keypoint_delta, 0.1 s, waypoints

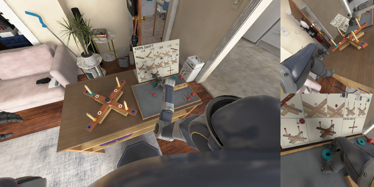R 141 664 546, -37 92 14, 36 1 93, 25, tips 16 19 107, 17 74 108, 6 44 74, -10 40 66, -21 39 60. L -558 426 107, 21 91 35, -48 41 -78, 56, tips 15 -11 125, 21 -82 126, 4 -82 125, -13 -83 122, -27 -84 109. Base. Head -19 56. Camera 670, 0 83 56, 100 0 0

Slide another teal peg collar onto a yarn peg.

R500501499502499506498499496t500503500i500494500m500500500r500500500l500500501 L500500500498502496503500503t500500500i500500500r500500500l500500500 B500500500 E505496
